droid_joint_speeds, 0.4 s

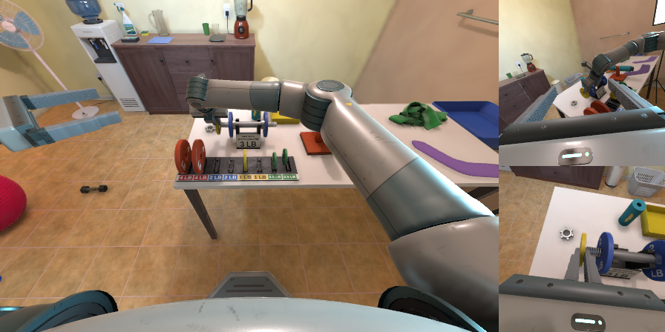R joints 89 -3 -93 75 -127 81 82, 754 139 123, 59 0 -81, 0 -100 0, 10. L joints 0 59 36 131 -78 56 -16, 511 358 349, 72 -67 -16, -69 -72 -6, 128. Torso joints 653. Base. Camera 132 3 567, 64 -1 -77, -1 -100 0

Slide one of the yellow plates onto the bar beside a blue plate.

[0.00, 0.13, 0.00, 0.14, -0.01, 0.01, 0.01, 1.00, 0.00, 0.00, 0.00, 0.00, 0.00, 0.00, 0.00, 0.00, 0.000, 0.000, 0.000, 0.000]
